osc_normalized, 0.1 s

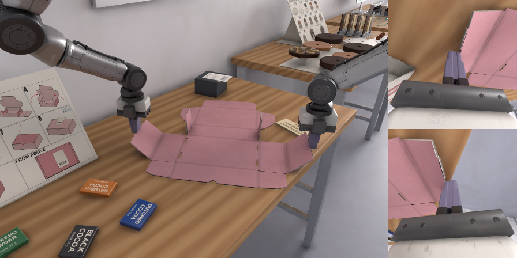R -3 -255 864, -1 -1 -100, -47 -88 1, 0. L 257 230 865, 0 2 -100, -47 -88 -2, 0. Base. Camera -633 305 1351, 83 -25 -49, -30 -95 -1

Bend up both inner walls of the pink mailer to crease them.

[0.009, 0.017, 0.017, 0.000, 0.000, 0.000, 1.00, -0.010, -0.017, 0.017, 0.000, 0.000, 0.000, 0.98, 0.000, 0.000, 0.000]
